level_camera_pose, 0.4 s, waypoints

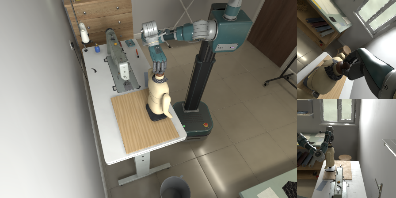R 66 698 774, -4 99 -12, 48 -9 -87, 17, tips 14 30 125, 22 64 126, 4 62 125, -13 55 122, -28 56 109. Base. Camera 1102, 1 78 63, 100 -1 0
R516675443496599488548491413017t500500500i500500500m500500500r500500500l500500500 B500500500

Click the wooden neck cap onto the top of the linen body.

R516675443496599490548493413002t505533486i498478492m500491496
